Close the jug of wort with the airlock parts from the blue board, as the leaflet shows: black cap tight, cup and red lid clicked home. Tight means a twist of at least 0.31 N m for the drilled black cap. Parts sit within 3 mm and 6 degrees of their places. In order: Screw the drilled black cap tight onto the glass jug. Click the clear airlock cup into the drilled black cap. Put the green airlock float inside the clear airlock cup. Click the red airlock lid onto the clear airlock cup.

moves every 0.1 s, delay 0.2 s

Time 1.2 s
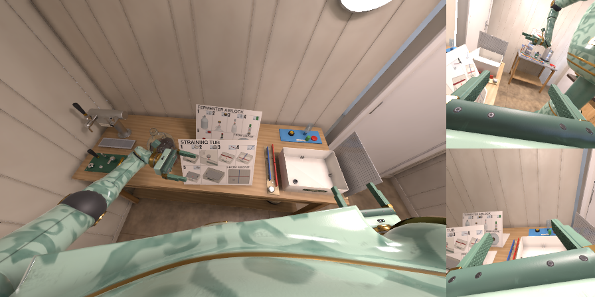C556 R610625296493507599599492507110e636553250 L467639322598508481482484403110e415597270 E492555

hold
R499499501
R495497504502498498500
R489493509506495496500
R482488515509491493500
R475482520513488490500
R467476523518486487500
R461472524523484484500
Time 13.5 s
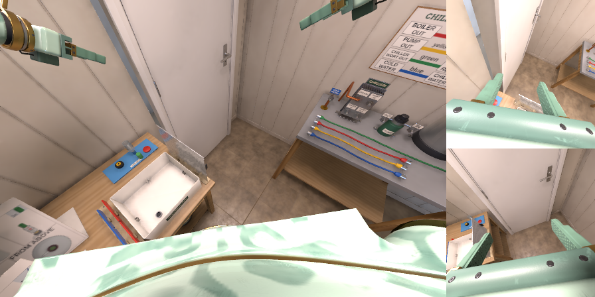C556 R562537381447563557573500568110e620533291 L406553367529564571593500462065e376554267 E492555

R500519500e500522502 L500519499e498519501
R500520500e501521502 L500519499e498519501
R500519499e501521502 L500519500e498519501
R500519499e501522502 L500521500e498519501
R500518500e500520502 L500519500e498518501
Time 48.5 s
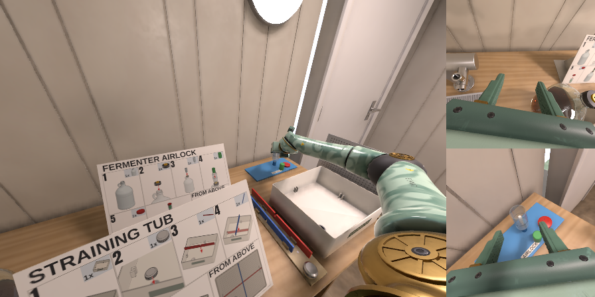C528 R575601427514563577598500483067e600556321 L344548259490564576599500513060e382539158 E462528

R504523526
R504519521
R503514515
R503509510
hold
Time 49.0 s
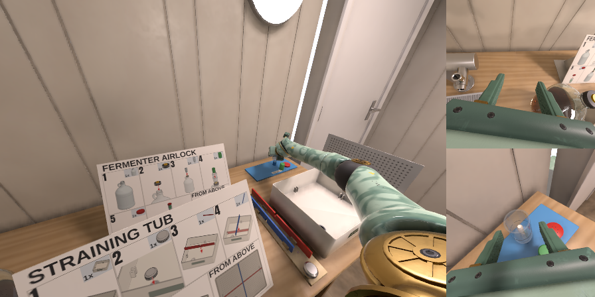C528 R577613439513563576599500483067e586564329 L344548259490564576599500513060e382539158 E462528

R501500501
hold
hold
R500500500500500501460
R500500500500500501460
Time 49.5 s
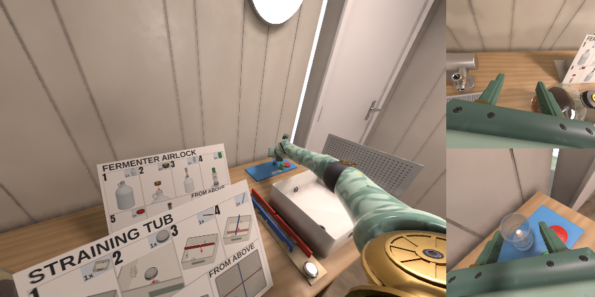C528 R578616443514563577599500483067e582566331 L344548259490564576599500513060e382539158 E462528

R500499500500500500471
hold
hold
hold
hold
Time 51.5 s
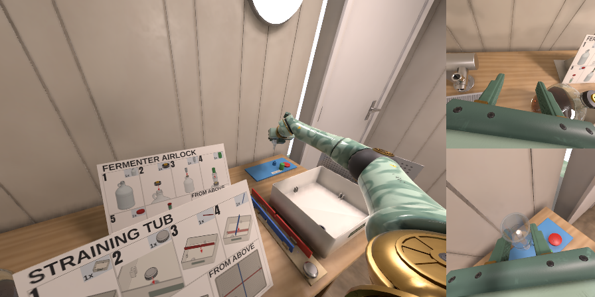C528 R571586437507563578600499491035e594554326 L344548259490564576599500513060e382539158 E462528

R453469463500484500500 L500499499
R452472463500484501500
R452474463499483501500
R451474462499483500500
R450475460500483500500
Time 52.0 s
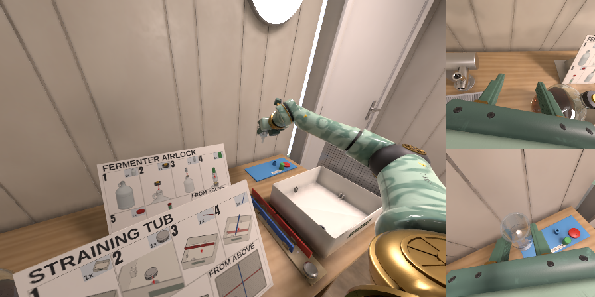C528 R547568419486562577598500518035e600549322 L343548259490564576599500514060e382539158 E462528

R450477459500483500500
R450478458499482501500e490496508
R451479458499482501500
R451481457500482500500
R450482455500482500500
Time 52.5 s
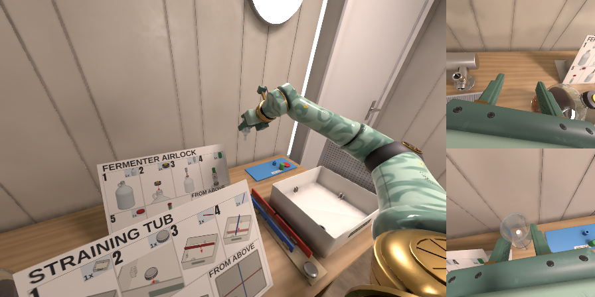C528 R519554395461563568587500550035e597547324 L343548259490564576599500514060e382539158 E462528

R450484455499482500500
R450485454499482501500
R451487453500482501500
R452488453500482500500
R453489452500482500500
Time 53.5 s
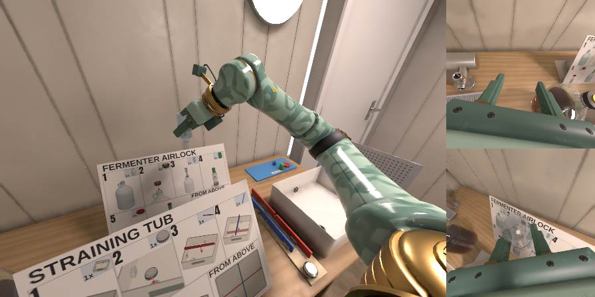C528 R467540346428563530539500592035e567544338 L343548259490564576599500514060e382539158 E462528

R454495451500480501500
R455496451500480501500
R454496450500479501500
R453497451499479501500
R454499451499479501500
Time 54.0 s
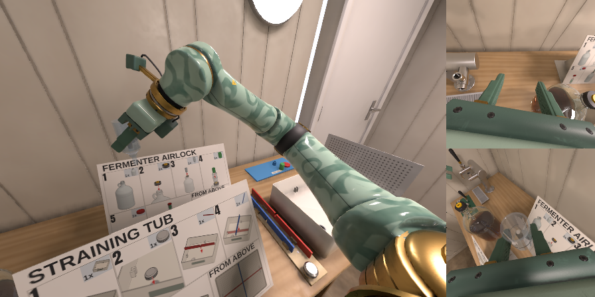C528 R443537320423563504504500600035e543542339 L344548259490564576599500514060e382539158 E462528

R455500452500479501500
R456500452500479501500
R456500452500478501500
R458501455500480501500
R462501459499482501500
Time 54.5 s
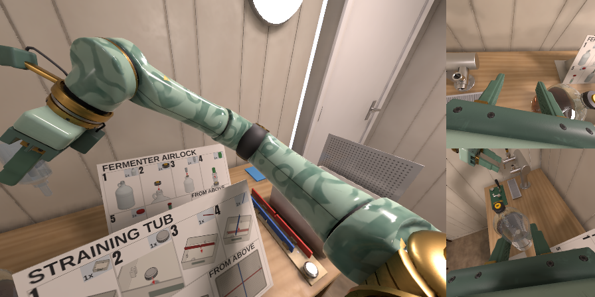C528 R418537294428564473465500594035e515540332 L344548259490564576599500514060e382539158 E462528

R472500470499486501500
R482500480500491501500
R491500491500496501500
hold
hold
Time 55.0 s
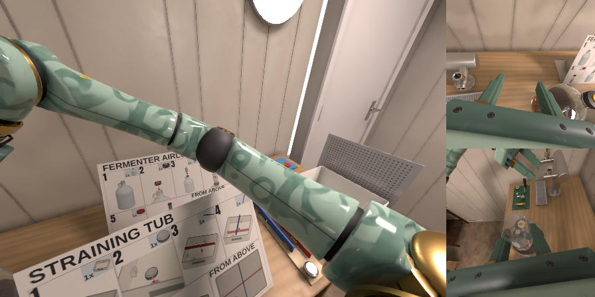C528 R401537275439563453439500579035e496538318 L344548259490564576599500514060e383539158 E462528

hold
R501499500
hold
hold
R501499500
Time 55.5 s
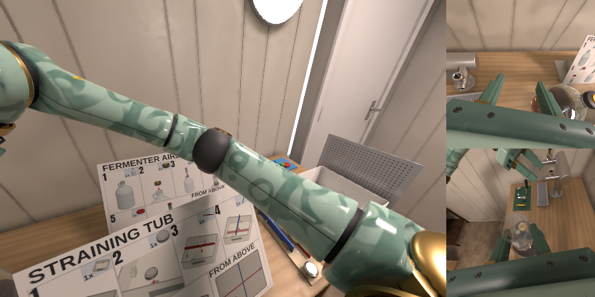C528 R400537274439563452438500579035e496538317 L344548259490564576599500514060e382539158 E462528

hold
hold
R495500494
R488501488
R481503483
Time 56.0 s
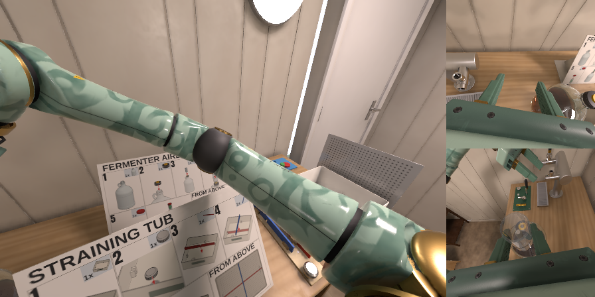C528 R401537274439563452438500579035e496538317 L344548259490564576599500514060e382539158 E462528

R479504481
R482504483
R486504486 L501499500
R492506492
R497507497
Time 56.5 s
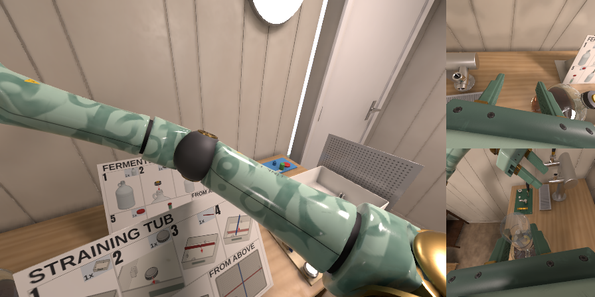C528 R392539267439563452438500579035e488536309 L344548259490564576599500514060e382539158 E462528

Re500507500
R501501500
hold
hold
R501500500
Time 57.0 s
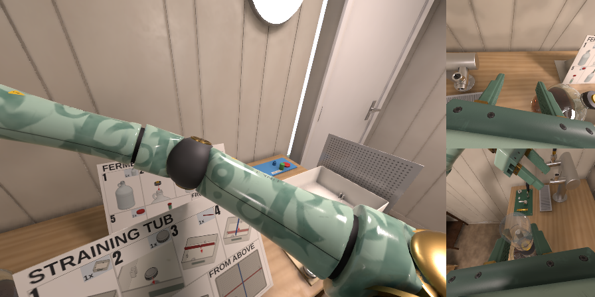C528 R389542264439563452438500579037e487538307 L344548259490564576599500514060e382539158 E462528

R501503501
R501507501
R500510501
R500511500
R501514500
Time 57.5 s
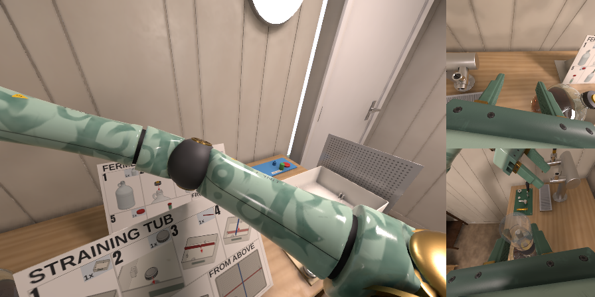C528 R389543265439563452438500579037e487539308 L344548259490564576599500514060e382539158 E462528

R501515500
R501516500
R501515500
R501516500
hold
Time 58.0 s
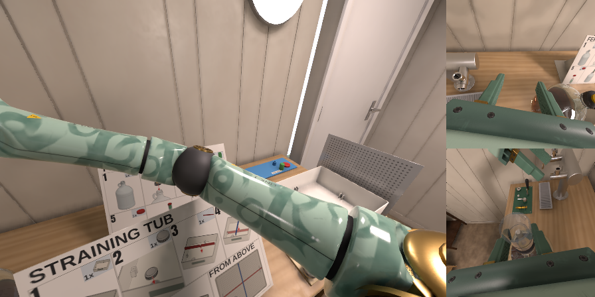C528 R389549265438562452438500579038e488544309 L344548259490564576599500514060e382539158 E462528

R500513500
R500511500
hold
hold
R501508501
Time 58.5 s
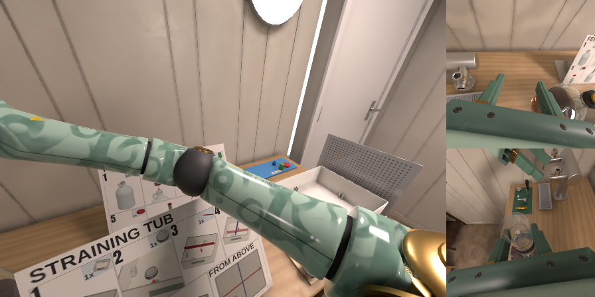C528 R389550265438562452438499579038e487544309 L343549259490564576599500514060e382540159 E462528

R501505501
hold
R501504500
hold
hold
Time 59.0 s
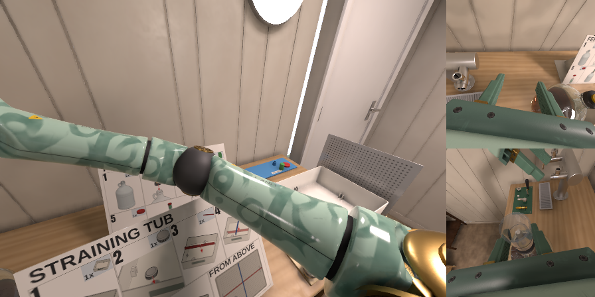C528 R389549265438562452438499579038e488544309 L344548259490564576599500514060e382539158 E462528

R501502501
R501500501
hold
R501499500
hold
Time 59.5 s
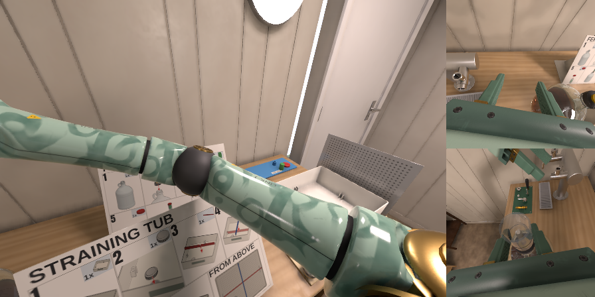C528 R389549265438562452438499579038e487544309 L344548259490564576599500514060e382539158 E462528

hold
R501498501
R501497501
hold
hold
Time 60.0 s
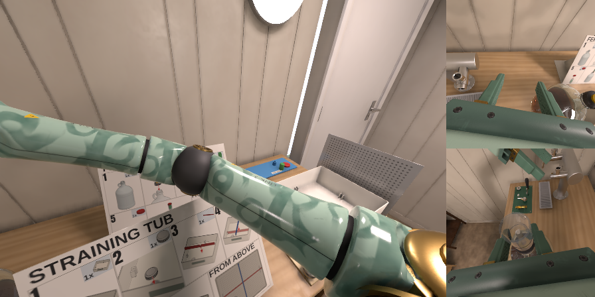C528 R389550265439563452438499579038e487543309 L344548259490564576599500514060e382539158 E462528

R501499501499500500522
R501500501
hold
R501499500
R507493504
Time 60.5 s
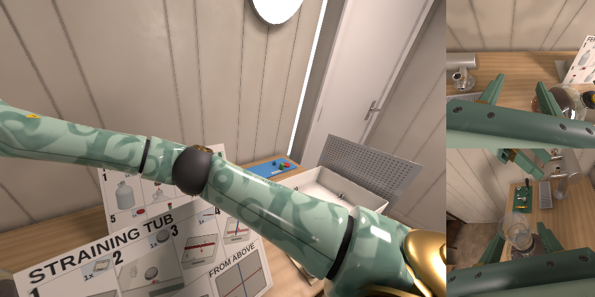C528 R389549265439563452438500579060e487544309 L344548259490564576599500514060e382539158 E462528

R515485511
R525476520500501500500
R533472528501503500500
R538476537501507499500
R540483545500512499500
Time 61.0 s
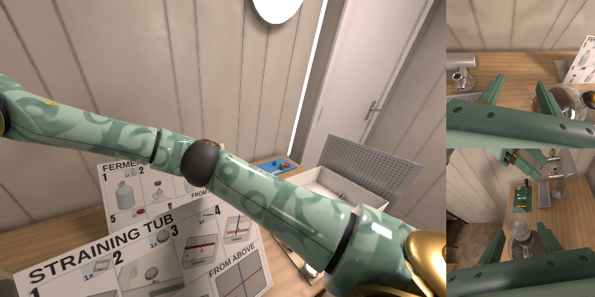C528 R395544270438563452439500579060e492541314 L344548259490564576599500514060e382539158 E462528

R539490549500516498500
R539495552501518497500e543500527
R538499553501519497500
R538502554501520497497
R539504555501521497500
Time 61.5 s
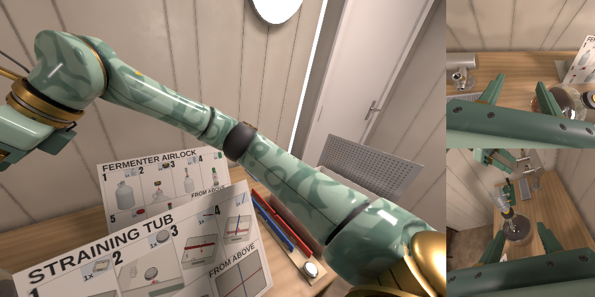C528 R415536293430564469459500591060e512538330 L344548259490564576599500513060e382539158 E462528

R539504555501522498500
R540505554500522498500
R540506553500522497500
R540507552500521497500
R542507552500521498500
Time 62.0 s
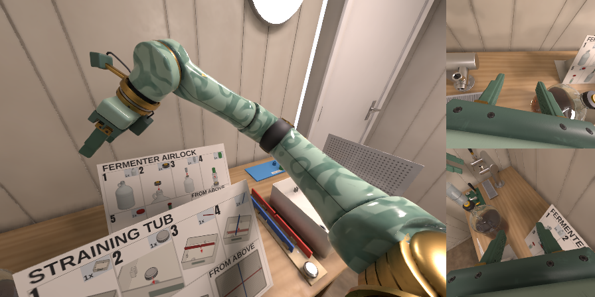C528 R435537322426567497497500600057e536539338 L344548259490564576599500514060e382539158 E462528

R543507552500521498500
R544508551500521498497
R544508550500521498497
R544509548499521498500
R545509548499521499500
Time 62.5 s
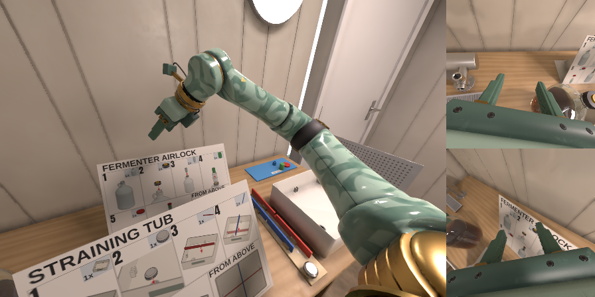C528 R458541350432569525535500594053e558540339 L344548259490564576599500514060e382539158 E462528

R546510547500521499500
R547512546500521499500
R549514544500521499500
R550517541500521499500
R551520539500521499500
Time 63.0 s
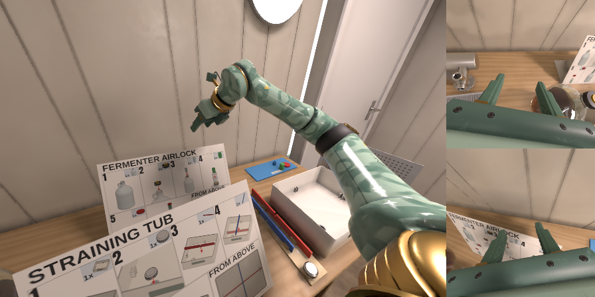C528 R482547376447571547567501574054e574542336 L344548259490564576599500514060e382539158 E462528

R552523535500520499500
R553525532500520500497
R553528529500520500500
R553530525501520500500
R552531521501519499500
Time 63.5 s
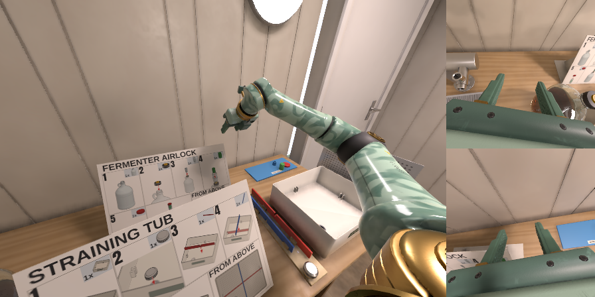C528 R509558396468571563590501545051e586546331 L344548259490564576599500514060e382539158 E462528

R552533519500519499500
R553535517500519500500
R553537514501518500500
R552537512501517500500
R552538511501517500497
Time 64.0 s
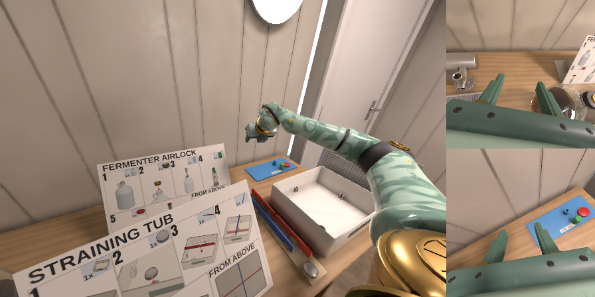C528 R537575408492571570599500510051e597549324 L344548259490564576599500514060e382539158 E462528

R552538511501518499497
R552538510501518499500
R548535509500516500500
R543531508500514500500
R532524506500511500500
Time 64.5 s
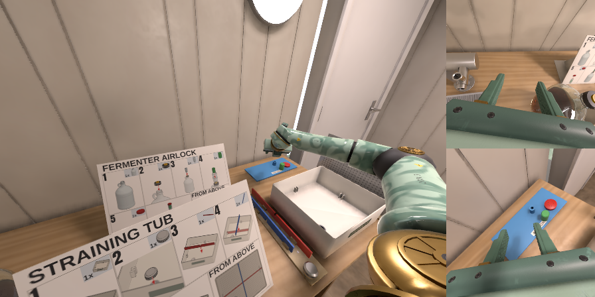C528 R565596414516570570598500478048e602551320 L344548259490564576599500514060e382539158 E462528

R521515504501508499500
R510507501
R503502500500501500500
hold
hold
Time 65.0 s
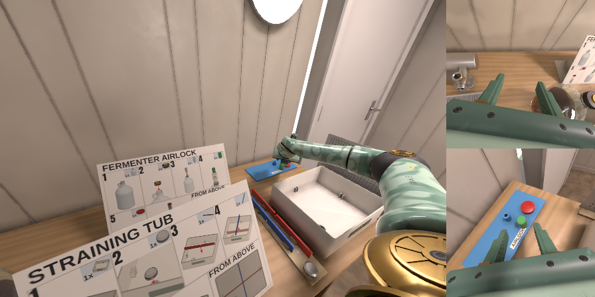C528 R580607417528569567592500461048e602553320 L344548259490564576599500514060e382539158 E462528

hold
R500499499
R502502503
R505506510
R507513518
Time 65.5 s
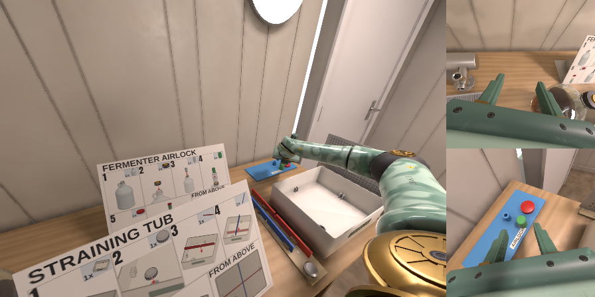C528 R580608417528570566592500461048e601553320 L344548259490564576599500514060e382539158 E462528

R509520523
R509523521
R507522515e483510511
R504518509
R502512506
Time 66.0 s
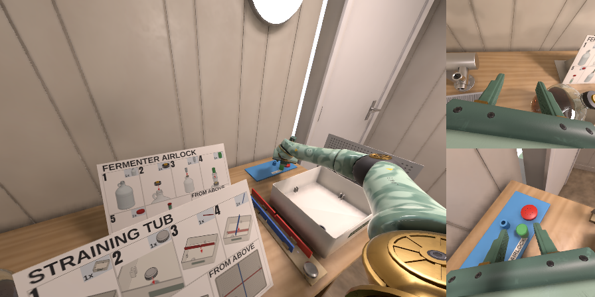C528 R584616426528570566592500461048e595558325 L344548259490564576599500514060e382539158 E462528

R502508503
R501503501
hold
hold
hold
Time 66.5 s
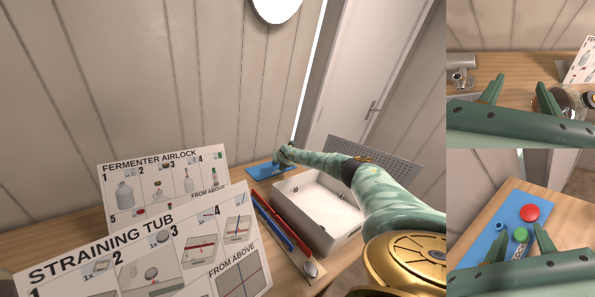C528 R585622430528570566592500461048e590561327 L343548259490564576599500514060e382539158 E462528

R501500500500500500465
hold
hold
hold
hold
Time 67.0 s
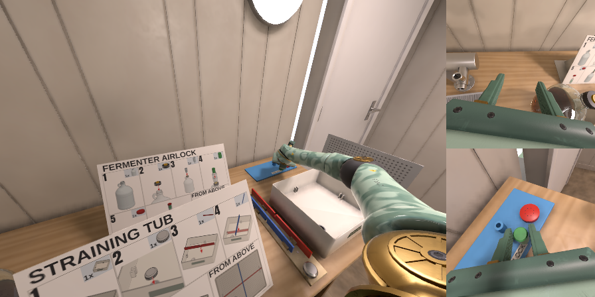C528 R585622430528570566592500462025e590561327 L343548259490564576599500514060e382539158 E462528

hold
hold
hold
R499499500
hold
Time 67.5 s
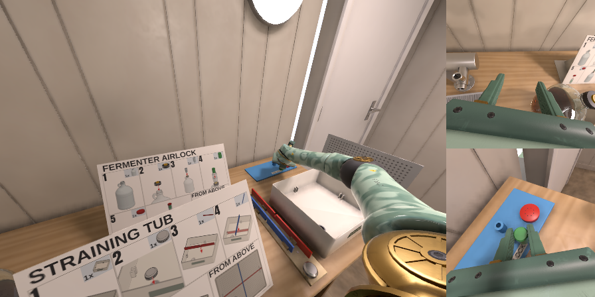C528 R585622430528570566592500462025e590561327 L343548259490564576599500514060e382539158 E462528

hold
hold
R500489499
R499478498
R493469495500498500500
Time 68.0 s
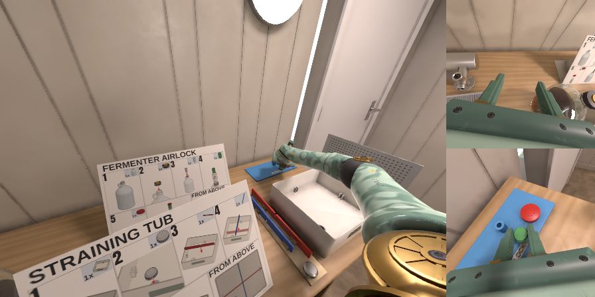C528 R585622430528570566592500461025e590561327 L343548259490564576599500514060e382539158 E462528

R484465492500495500500
R472461486500491500500
R462459480500488500500
R458458477500487500500
R456459477499486500500
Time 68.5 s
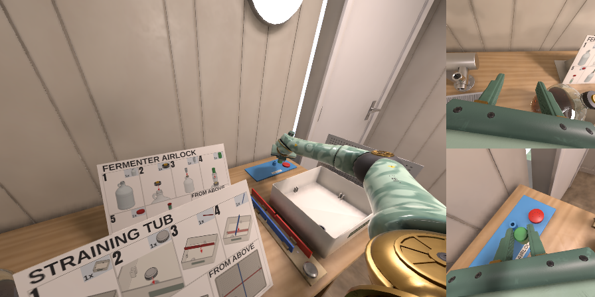C528 R577606426523569568595500468025e596555324 L343548259490564576599500514060e382539158 E462528

R455460476499486500500
R453461476500486500500
R453461475500486500500
R453461475499485501500
R453462474499485501500
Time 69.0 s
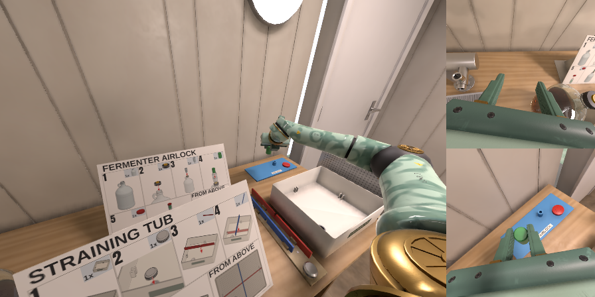C528 R554585414506569572600500492025e601549321 L343548259490564576599500514060e382539158 E462528

R452464472500485500500
R452465470500484500500
R452466469499484500500e486492511
R451467467500483500500
R451468465500483500500
